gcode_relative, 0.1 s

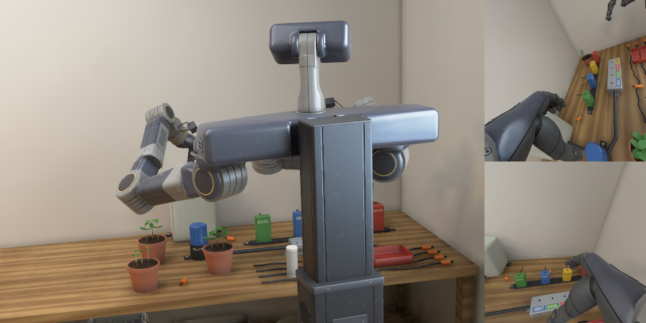R 435 -205 318, 36 40 -84, 84 -54 10, 96, tips 15 -12 123, 23 106 124, 6 106 125, -9 40 66, -21 39 59. L 603 156 275, 1 -12 -99, -56 82 -10, 84, tips 15 2 124, 21 -96 125, 4 -96 125, -12 -97 122, -28 -97 106. Base. Camera -1425 520 754, 95 -23 -21, -25 -97 -5

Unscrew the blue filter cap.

T1 G91 G1 X7.4 Y17.5 Z-12.9 A1.1 B0.1 C2.1 S96.0
T2 G91 G1 X0.0 Y3.9 Z-13.7 A1.7 B-0.2 C-5.5 S84.0
